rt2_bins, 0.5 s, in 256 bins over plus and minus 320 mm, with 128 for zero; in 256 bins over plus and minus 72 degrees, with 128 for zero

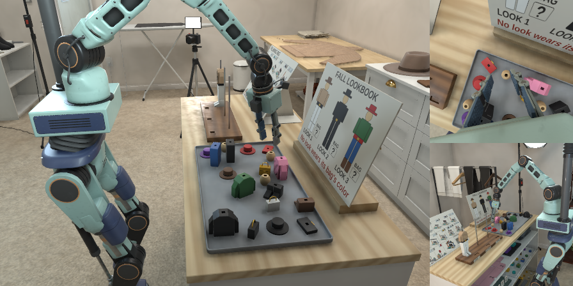R 612 -47 94, 21 16 -97, 58 -82 -1, 47. Base. Camera 319 -1039 586, 9 89 -45, 99 -11 -2

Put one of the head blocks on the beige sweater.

0 129 124 122 128 129 126 168 128 128 128
